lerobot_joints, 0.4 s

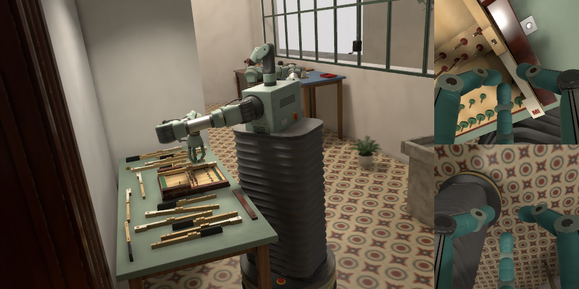R joints 111 69 -98 126 -116 116 -40, 370 -331 221, 0 0 -100, -53 -85 0, 32, tips 0 -24 147, 20 12 147, -21 12 146. L joints 79 53 -89 131 -140 108 8, 390 232 78, 7 4 -100, 81 -59 4, 17, tips 0 21 145, 9 -10 142, -10 -10 143. Torso joints 350. Base. Camera -959 1521 771, 64 -70 -31, -76 -64 -12
{"right_j1.pos": 111.4, "right_j2.pos": 68.8, "right_j3.pos": -98.3, "right_j4.pos": 126.0, "right_j5.pos": -116.1, "right_j6.pos": 116.4, "right_j7.pos": -40.0, "right_grip.pos": 22, "right_thumb_x.pos": 0.0, "right_thumb_y.pos": -24.0, "right_thumb_z.pos": 146.7, "right_index_x.pos": 20.4, "right_index_y.pos": 12.0, "right_index_z.pos": 146.6, "right_middle_x.pos": -20.8, "right_middle_y.pos": 11.8, "right_middle_z.pos": 146.4, "left_j1.pos": 79.4, "left_j2.pos": 52.7, "left_j3.pos": -89.5, "left_j4.pos": 130.5, "left_j5.pos": -139.5, "left_j6.pos": 108.4, "left_j7.pos": 7.5, "left_grip.pos": 12, "left_thumb_x.pos": 0.0, "left_thumb_y.pos": 21.2, "left_thumb_z.pos": 144.9, "left_index_x.pos": 9.4, "left_index_y.pos": -10.0, "left_index_z.pos": 142.1, "left_middle_x.pos": -10.0, "left_middle_y.pos": -9.7, "left_middle_z.pos": 142.9, "t1.pos": 350.1, "forward.pos": 0.0, "left.pos": 0.0, "turn_left.pos": 0.0}

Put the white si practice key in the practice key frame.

{"right_j1.pos": 111.4, "right_j2.pos": 68.8, "right_j3.pos": -98.3, "right_j4.pos": 126.0, "right_j5.pos": -116.1, "right_j6.pos": 116.4, "right_j7.pos": -40.0, "right_grip.pos": 22, "right_thumb_x.pos": 0.0, "right_thumb_y.pos": -23.6, "right_thumb_z.pos": 146.5, "right_index_x.pos": 20.6, "right_index_y.pos": 11.5, "right_index_z.pos": 146.8, "right_middle_x.pos": -20.6, "right_middle_y.pos": 11.6, "right_middle_z.pos": 146.8, "left_j1.pos": 83.6, "left_j2.pos": 66.1, "left_j3.pos": -85.6, "left_j4.pos": 127.1, "left_j5.pos": -132.4, "left_j6.pos": 110.8, "left_j7.pos": 4.3, "left_grip.pos": 22, "left_thumb_x.pos": 0.0, "left_thumb_y.pos": 23.5, "left_thumb_z.pos": 146.8, "left_index_x.pos": 20.0, "left_index_y.pos": -11.6, "left_index_z.pos": 146.5, "left_middle_x.pos": -19.7, "left_middle_y.pos": -11.9, "left_middle_z.pos": 146.2, "t1.pos": 350.1, "forward.pos": 0.0, "left.pos": 0.1, "turn_left.pos": 0.0}
